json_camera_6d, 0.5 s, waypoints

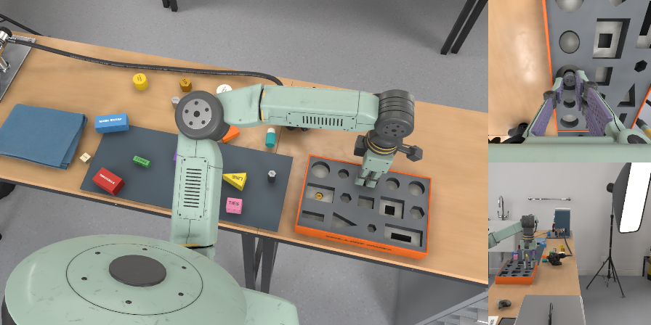R 282 27 1040, 3 47 88, -23 86 -45, 21. Camera 1000, -2 -46 -89
{"arm": {"position": [0.282, 0.027, 1.040], "rotation": [0.972, 0.192, -0.137, -0.234, 0.863, -0.448], "gripper": 0.021}}

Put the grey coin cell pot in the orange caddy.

{"arm": {"position": [0.281, 0.028, 1.042], "rotation": [0.972, 0.191, -0.137, -0.233, 0.863, -0.449], "gripper": 0.035}}
